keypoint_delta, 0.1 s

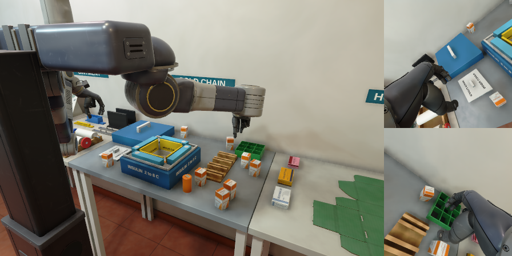R 231 436 1050, 1 100 0, 47 -1 88, 57, tips 15 11 124, 24 83 125, 7 83 125, -10 40 66, -22 39 59. L -482 336 1057, 1 100 0, -46 1 -89, 48, tips 15 -15 124, 23 -78 125, 6 -78 125, -10 -40 66, -21 -39 60. Base. Camera 589, 0 36 93, 100 0 0

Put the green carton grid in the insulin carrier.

R506505504501500502497501494t500500500i500500500m500500500r500500499l500500500 L507501504497499495501500503t500501500i500500500m501500500r500500500l501500500 B537480500
